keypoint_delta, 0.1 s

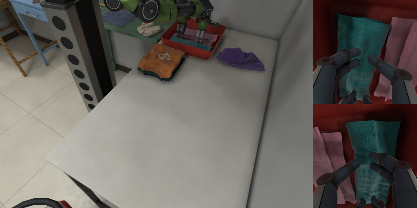R 270 589 1021, 3 100 6, -46 7 -88, 16, tips 0 -17 145, 12 15 146, -12 16 146. L 160 589 1082, 0 100 0, 46 0 89, 13, tips 0 14 144, 12 -16 146, -12 -16 146. Base. Camera 659, 0 76 65, 100 0 0

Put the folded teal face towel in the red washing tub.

R500502500497500495504500507t500507498i500495498m500495498 L500502501498500495502500503t500497499i500503499m500502499 B500500500
